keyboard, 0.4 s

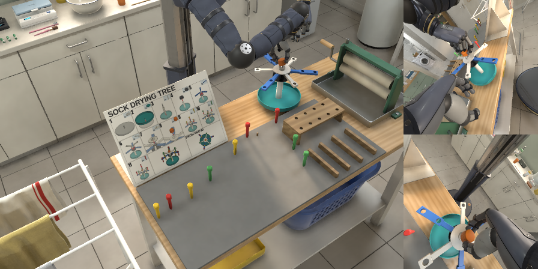R 282 911 1327, 24 95 -19, -75 30 59, 23, tips 15 26 124, 24 64 126, 6 64 125, -10 42 56, -22 41 51. L 375 922 1525, 0 100 0, 22 0 98, 35, tips 15 -22 124, 23 -72 125, 6 -72 125, -10 -40 66, -21 -39 60. Base. Camera 1984, -4 71 71, 100 5 0

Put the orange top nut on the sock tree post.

R> d3 f2 s1 i4 j5 x15
